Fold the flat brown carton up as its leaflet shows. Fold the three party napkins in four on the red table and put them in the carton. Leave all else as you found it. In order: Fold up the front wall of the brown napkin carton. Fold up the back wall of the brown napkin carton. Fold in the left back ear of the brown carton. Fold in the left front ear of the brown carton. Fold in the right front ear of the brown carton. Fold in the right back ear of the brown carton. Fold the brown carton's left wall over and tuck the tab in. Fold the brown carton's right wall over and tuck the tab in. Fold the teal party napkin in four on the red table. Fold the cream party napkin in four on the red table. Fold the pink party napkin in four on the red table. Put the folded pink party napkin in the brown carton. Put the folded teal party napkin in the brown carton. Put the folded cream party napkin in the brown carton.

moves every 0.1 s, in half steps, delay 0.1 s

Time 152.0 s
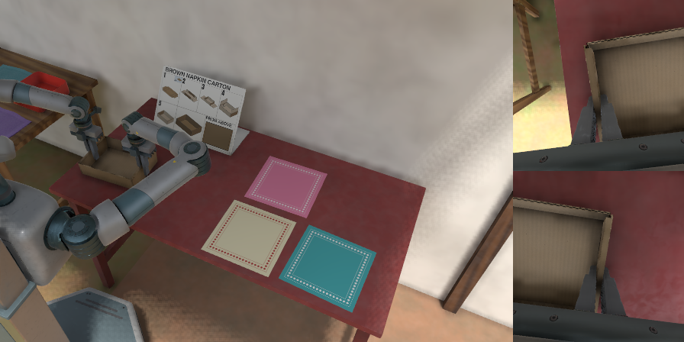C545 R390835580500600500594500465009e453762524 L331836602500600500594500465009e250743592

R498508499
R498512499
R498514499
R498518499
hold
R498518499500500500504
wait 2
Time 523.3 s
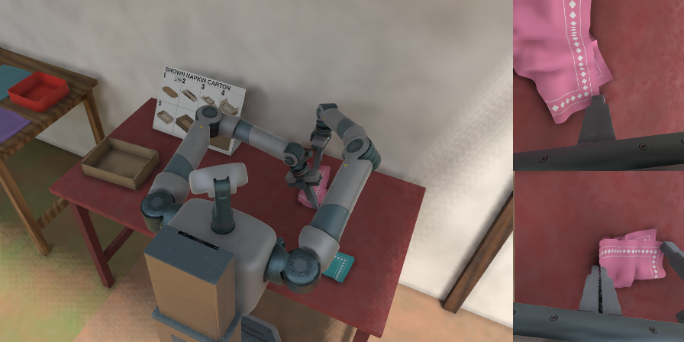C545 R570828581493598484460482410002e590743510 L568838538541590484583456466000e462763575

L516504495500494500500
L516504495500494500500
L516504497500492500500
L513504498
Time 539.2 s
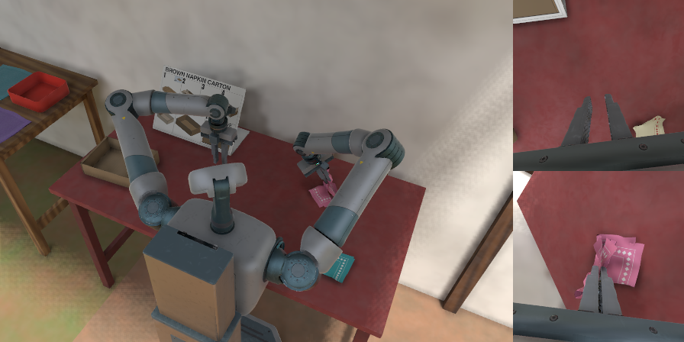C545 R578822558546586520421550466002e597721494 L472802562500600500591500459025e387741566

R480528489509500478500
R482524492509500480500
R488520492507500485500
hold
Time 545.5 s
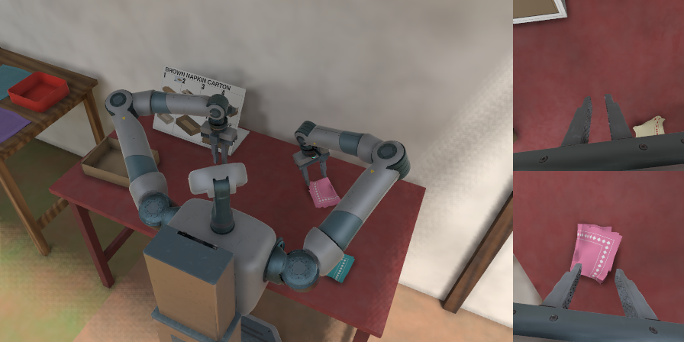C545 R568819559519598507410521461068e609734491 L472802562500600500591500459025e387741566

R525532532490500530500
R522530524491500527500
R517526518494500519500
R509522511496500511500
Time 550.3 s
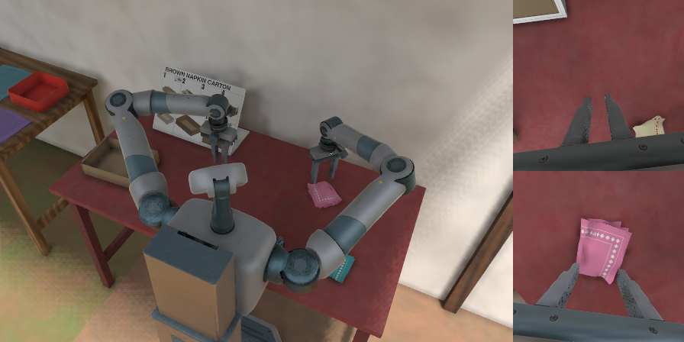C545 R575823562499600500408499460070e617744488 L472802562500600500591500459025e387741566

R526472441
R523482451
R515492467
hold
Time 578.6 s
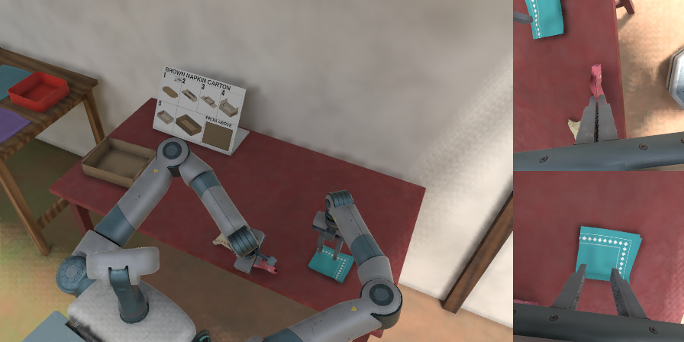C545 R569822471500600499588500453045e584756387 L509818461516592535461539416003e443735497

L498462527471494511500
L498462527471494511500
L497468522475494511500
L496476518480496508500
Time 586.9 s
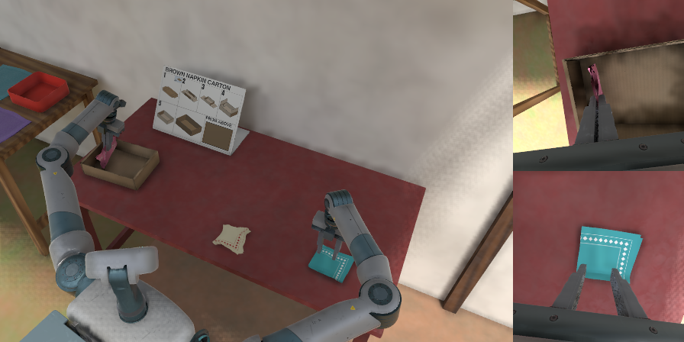C545 R569822471500600499588500453045e584756387 L350819598474596510590528466003e340760510

L523518489508500520500e509494503
L525518489508500520500e513496504
L527520488508500520500
L528522486508500521500
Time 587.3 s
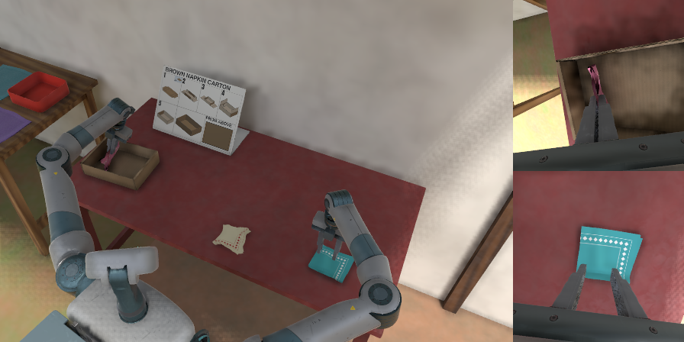C545 R569822471500600499588500453045e584756387 L354823597463592514586539467003e340759511

L528522486508498521500
L530522487508500521500
L530520487508500520500
L530522487508500520500
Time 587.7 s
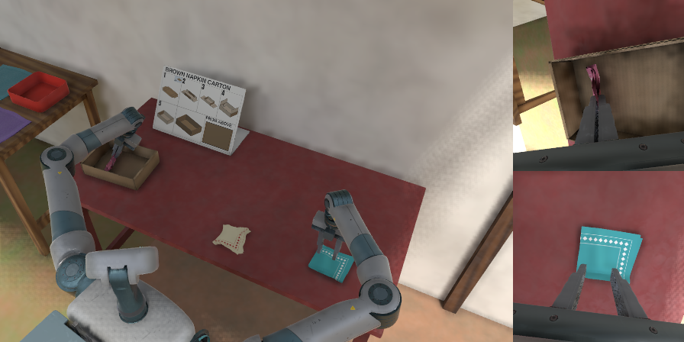C545 R569822471500600499588500453045e584756387 L358826595454587518581549469003e342760512

L528522486508500520500
L530522487508500521500
L530524485508500521500
L532526485508500520500
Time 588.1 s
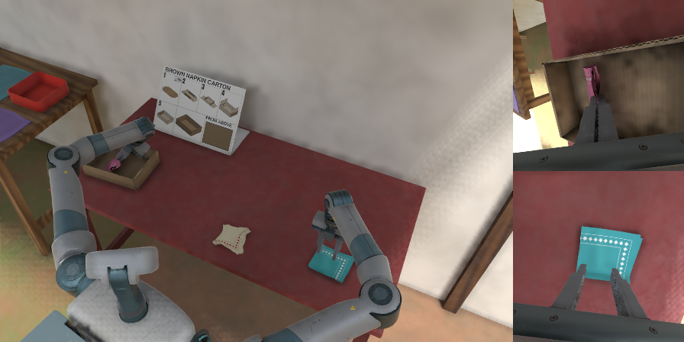C545 R569822471500600499588500453045e584756387 L363830593443579522574561472003e348762514

L530522487507500517500
L525518489504500512500
L516512490
L508506494501500503500
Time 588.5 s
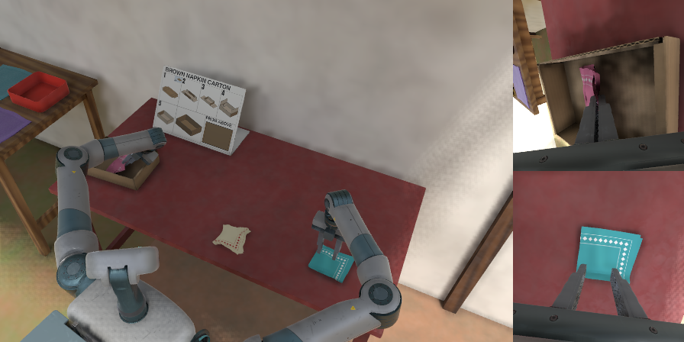C545 R569822471500600499588500453045e584756387 L367833591436573525568569474003e352763516

hold
hold
hold
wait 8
L500498500500500500512
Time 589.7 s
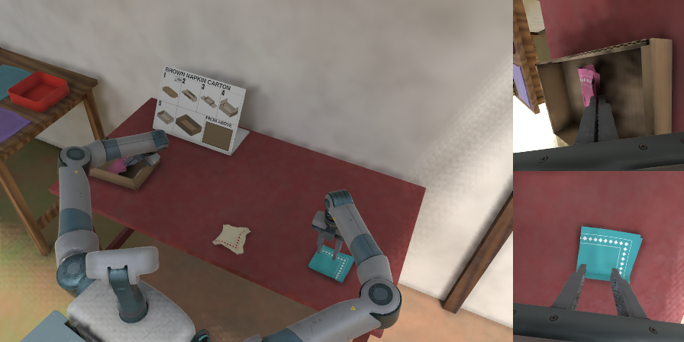C545 R569822471500600499588500453045e584756387 L368834591436572525568569474003e353764516

L501498498
L501496498
L503496497
L504496495
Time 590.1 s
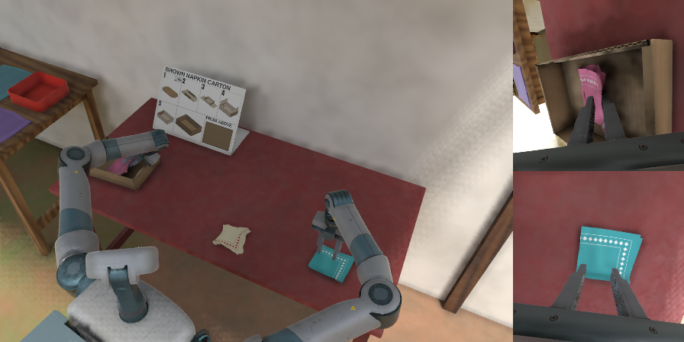C545 R569822471500600499588500453045e584756387 L368834591436572525568569474015e353763516

L511494493
L516490490
L525482489
L530474487499500497500
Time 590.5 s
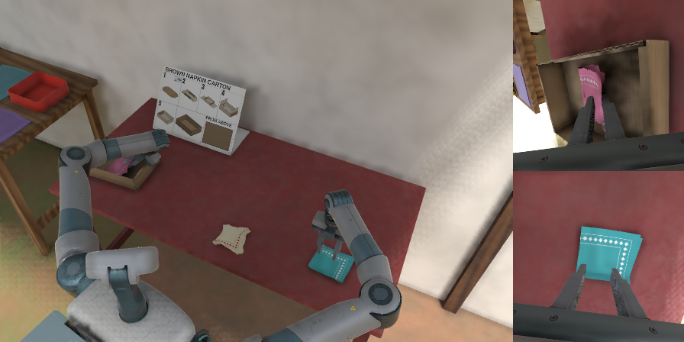C545 R569822471500600499588500453045e584756387 L370833591436572525568569474015e354763516

L532464485496500492500e513474500
L532456485494500485500
L525446487491500476500
L518436489489500469506
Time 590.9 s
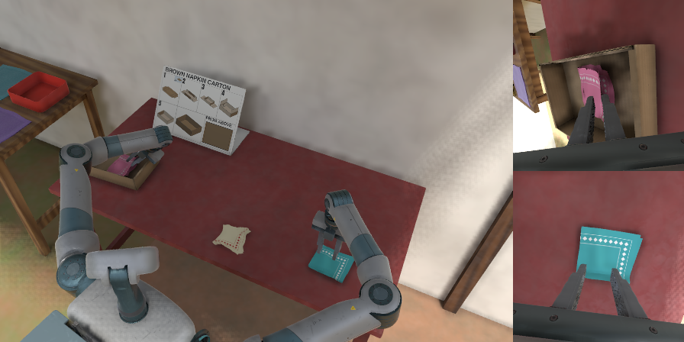C545 R569822471500600499588500453045e584756387 L375827589439576523571565473015e354759516

L508432494487500464500
L501434496487500462500
L498454499490500472500
L498474499
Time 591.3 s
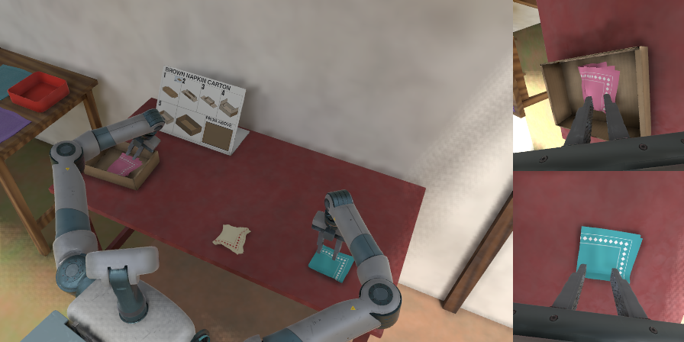C545 R569822471500600499588500453045e584756387 L376816588456588517582548469021e348755513

L499490497497500495500
hold
hold
hold
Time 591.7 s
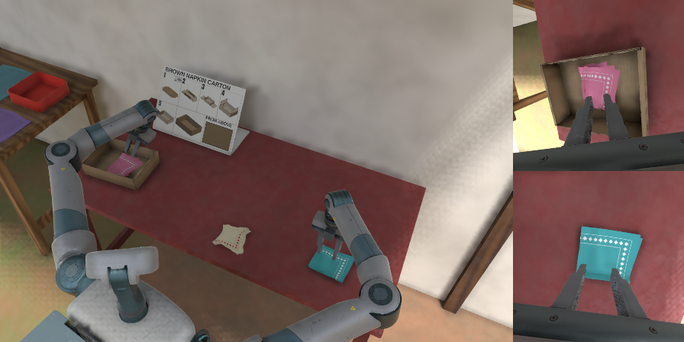C545 R569822471500600499588500453045e584756387 L376814588459590516584544468021e347755513

L496502494497502495503
L490502492495502490508
L480504489492504485500
L477504488492506480505
L473506487490508478500
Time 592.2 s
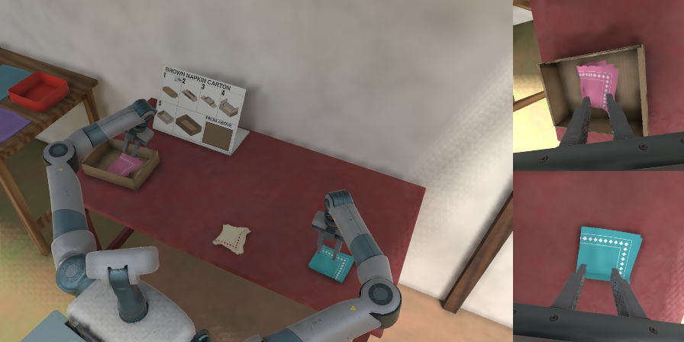C545 R569822471500600499588500453045e584756387 L374814587465593514586538466034e343756511

L475508487489508475505
L475510487489508475500
L475510485489508475505
L475510485489508475500
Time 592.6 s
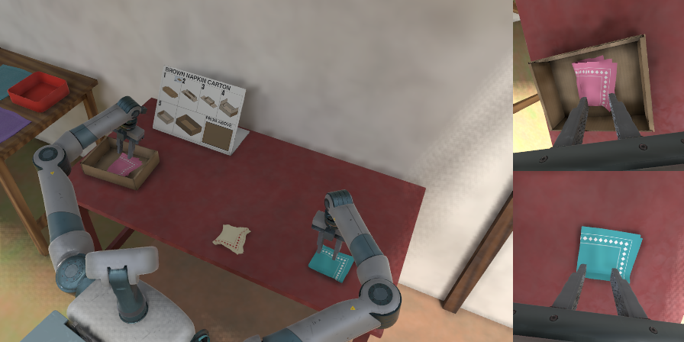C545 R569822471500600499588500453045e584756387 L370816586478597509588524460044e336758508

L477510486489508475505
L479512487489508475500
L479516487490508478504e480506489
L477522488492510480500
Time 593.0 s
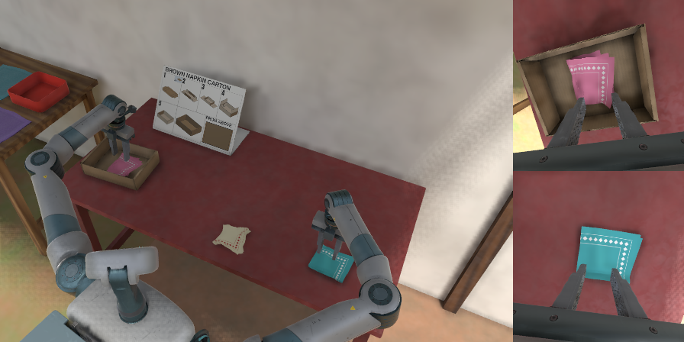C545 R569822471500600499588500453045e584756387 L366818584492600504589509455053e331760506

L474528489494512485504
L473546491496514492500
L475562492499516497500
L478574491500514500500
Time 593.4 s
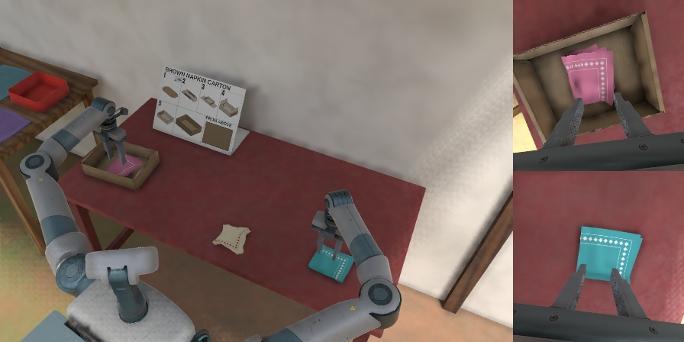C545 R569822471500600499588500453045e584756387 L362823583500600500586500448057e328763504

L483574488500512500500
L491564489
L495548490
L498528493
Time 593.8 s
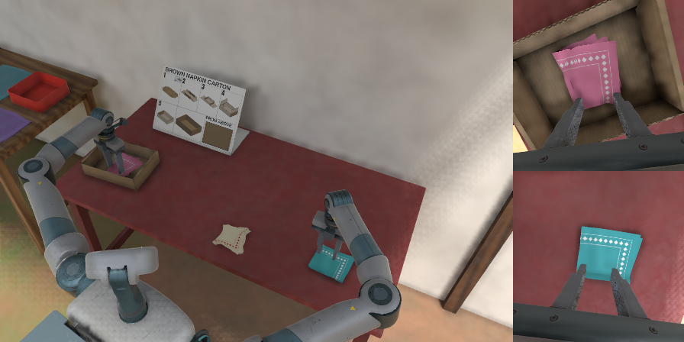C545 R569822471500600499588500453045e584756387 L360834581500600500582500443057e325766503

L499514496
hold
hold
hold
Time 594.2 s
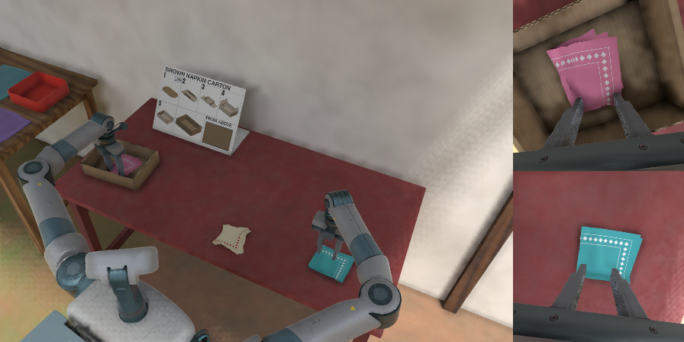C545 R569822471500600499588500453045e584756387 L359837581500600500582500443057e325768503

hold
L501504496
L501506496
L501510496
L501510498
L501510498
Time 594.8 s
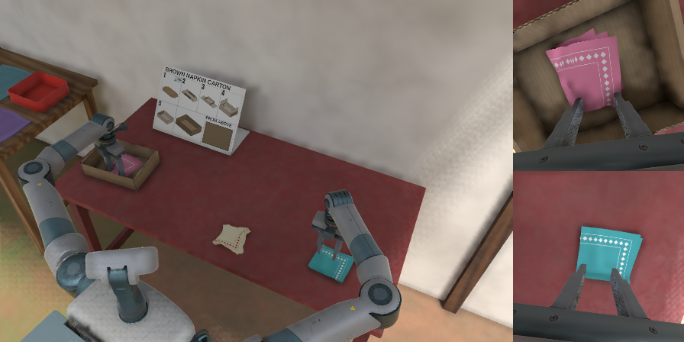C545 R569822471500600499588500453045e584756387 L360838581500600500582500443057e325768503

hold
L501506498
hold
hold
L499506496
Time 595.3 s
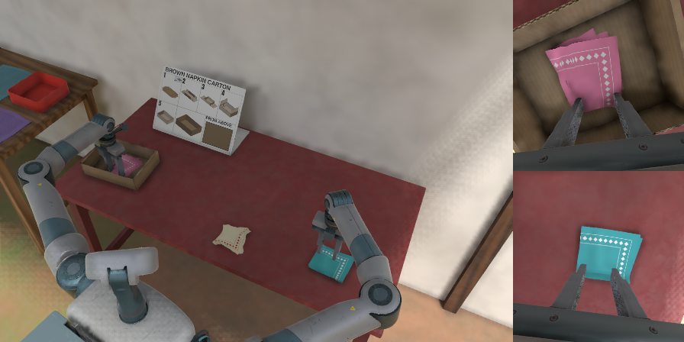C545 R569822471500600499588500453045e584756387 L360838581500600500582501443057e325768503

L499504491
L497504489
L496502486
L494502485
L495504484
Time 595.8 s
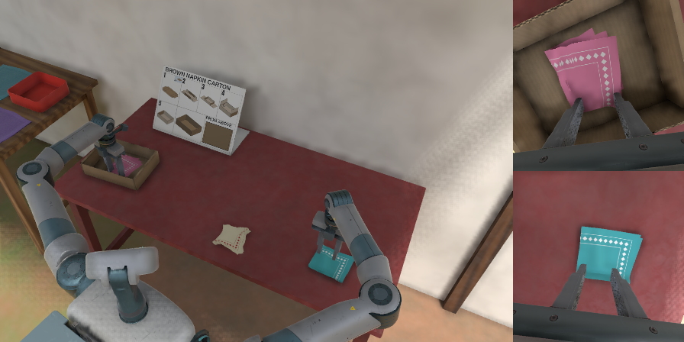C545 R569822471500600499588500453045e584756387 L359838580500600501582501443057e323768502

L496504486
hold
hold
hold
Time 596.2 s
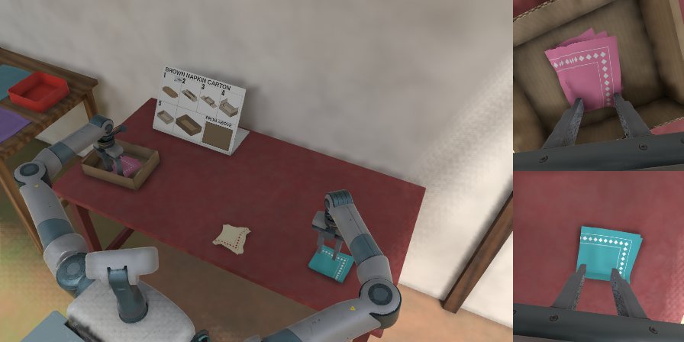C545 R569822471500600499588500453045e584756387 L359838579500600501582500443057e322768501

L499494497
L497488495
L499478496
L503468499501500498496
L511468510503502497500
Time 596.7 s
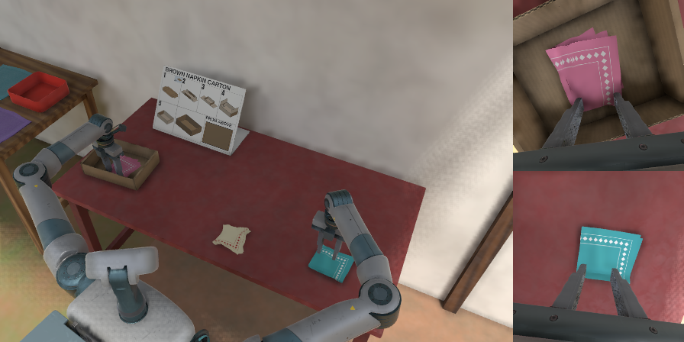C545 R569822471500600499588500453045e584756387 L358836578500600500582500443057e322768501

L523472525503506497496
L539478542506510496500
L551482555508514494496
L558486561511518491500
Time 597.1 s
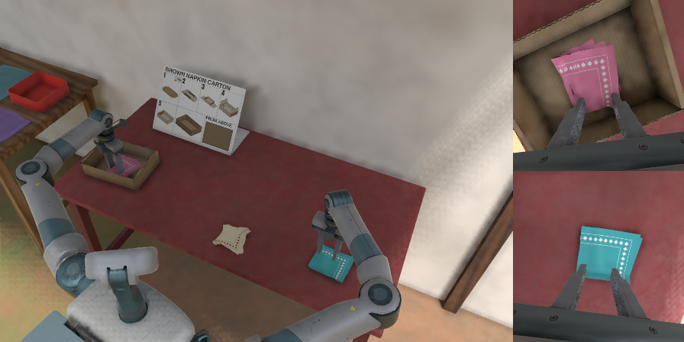C545 R569822471500600499588500453045e584756387 L362832583502600502580499440045e327766504

L560494562511520491494
L562506561512522489500e561500533
L563516557512524489500e560504530
L556518548512520489500e549506525
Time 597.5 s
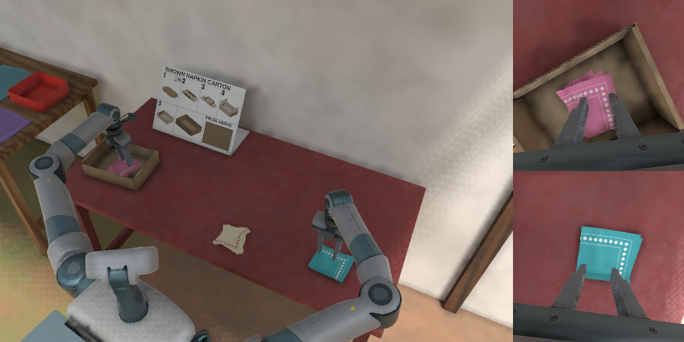C545 R569822471500600499588500453045e584756387 L372831593508599507573499431039e336766510

L543518535511516493500e538508519
L525512521508510496500
L514506509505506497497
hold
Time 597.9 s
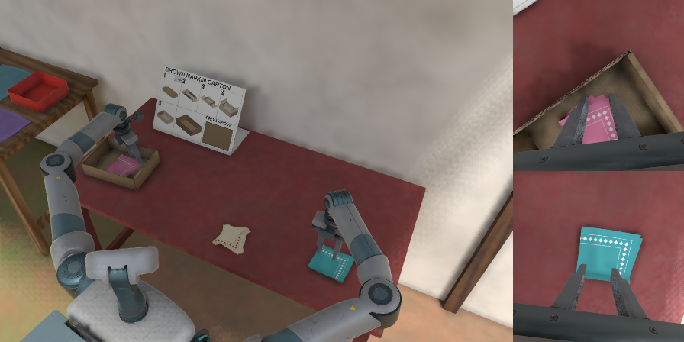C545 R569822471500600499588500453045e584756387 L379834599513599511566499425039e341768512

hold
L499500496500500500500
hold
hold
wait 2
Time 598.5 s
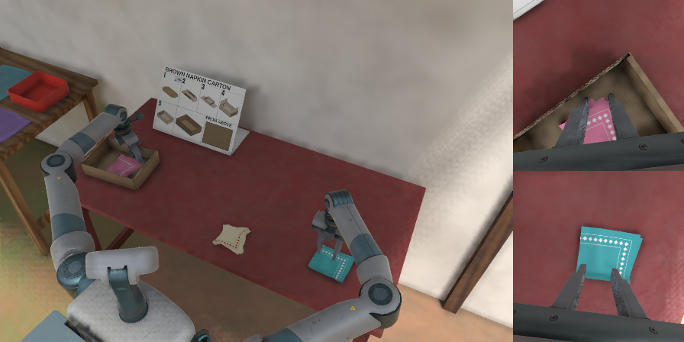C545 R569822471500600499588500453045e584756387 L379834600513598511566499425036e340768512

L501504498500502500500
L503508499500504500500
L504510499
L505512497500506500500
L505512497500506500500
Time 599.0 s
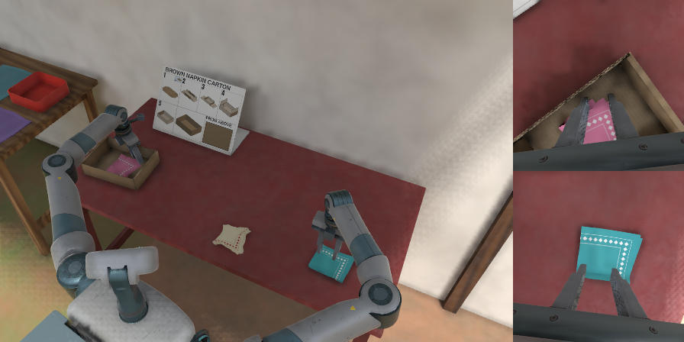C545 R569822471500600499588500453045e584756387 L379836600514599510564499423036e341768512

L503512497500506500500
hold
L501504498
hold
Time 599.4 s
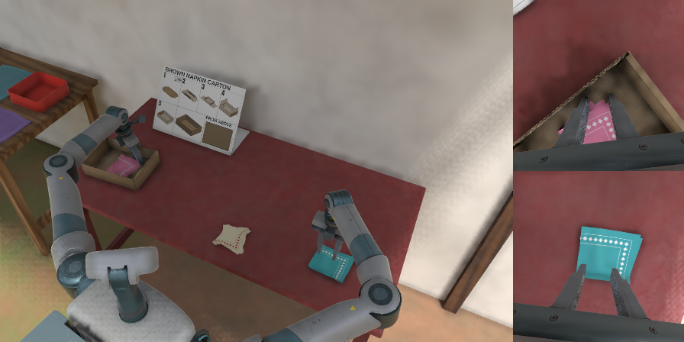C545 R569822471500600499588500453045e584756387 L380837600514599510562499422036e342769512

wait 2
L501504498
L501508496
L501510496
L501510496
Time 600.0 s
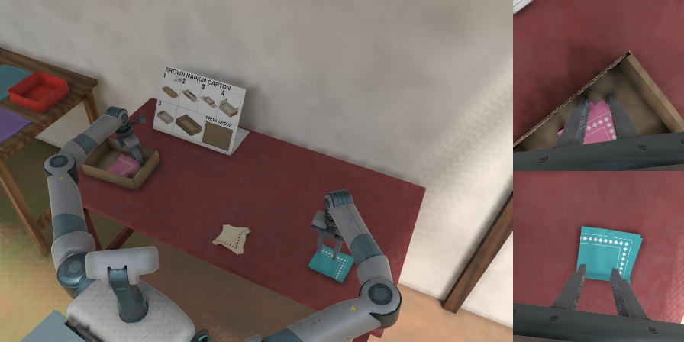C545 R569822471500600499588500453045e584756387 L380838600514599510562499422036e342769512

hold
L501506498
hold
hold
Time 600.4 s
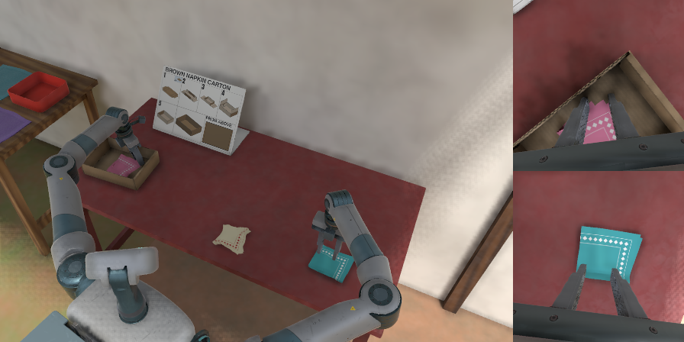C545 R569822471500600499588500453045e584756387 L380838600514598510562499422036e342770512

L501504496
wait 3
L501504496500500500492
hold
hold
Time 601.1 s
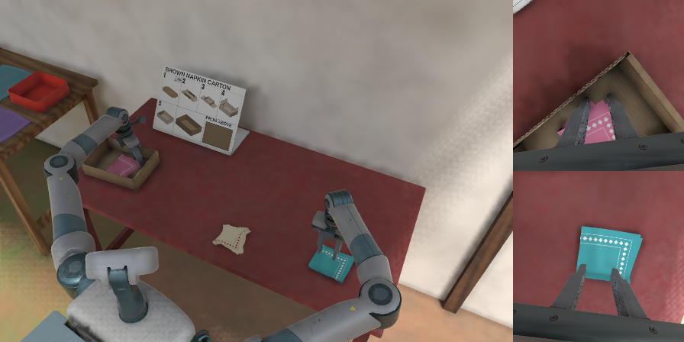C545 R569822471500600499588500453045e584756387 L380838600514599510562499422028e342770512

hold
L501502496500500500496
hold
L501504496
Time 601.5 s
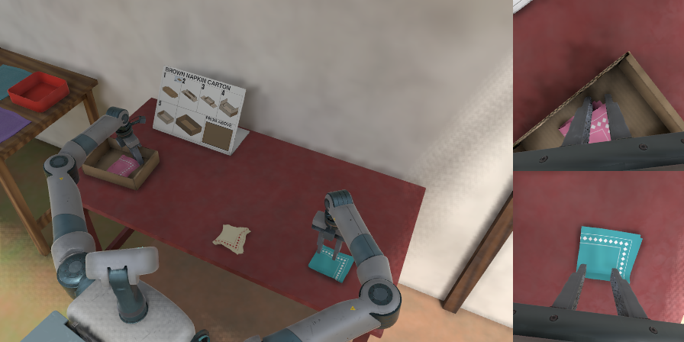C545 R569822471500600499588500453045e584756387 L380838600514599510562499422024e342770512

hold
L501504496500500500495
hold
L501504496
hold
L501504496500500500496
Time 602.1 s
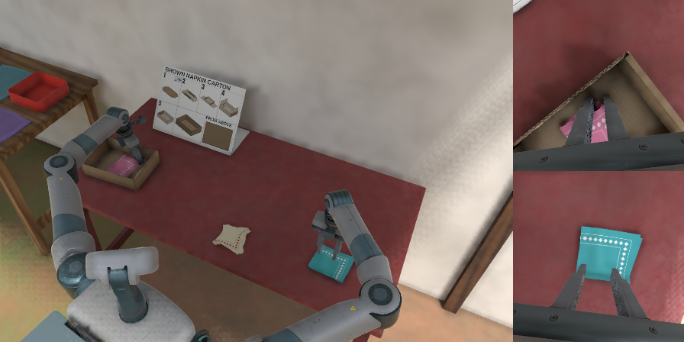C545 R569822471500600499588500453045e584756387 L380838600514599510562499422019e342770512

L502502494
hold
L501504496
hold
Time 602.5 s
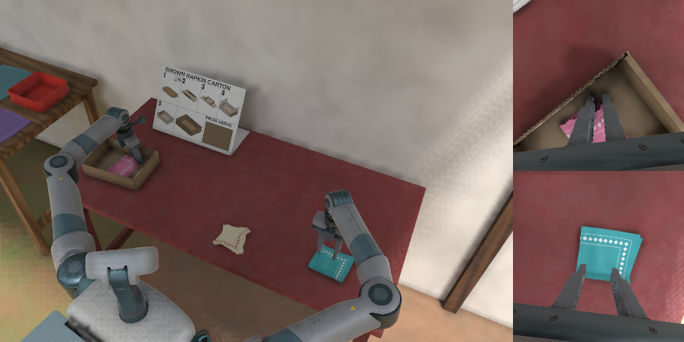C545 R569822471500600499588500453045e584756387 L380838599514599510562499422015e342769512

hold
L501496496
L501492496
L501482496
L499470496
L499456496
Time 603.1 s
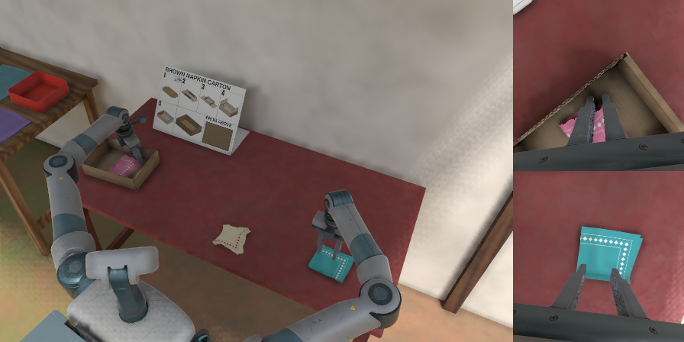C545 R569822471500600499588500453045e584756387 L380836599514599510562499422015e341769512

L499448496500500500503
L498444493500498500500
L496448486499496502500
L495450484499492502500
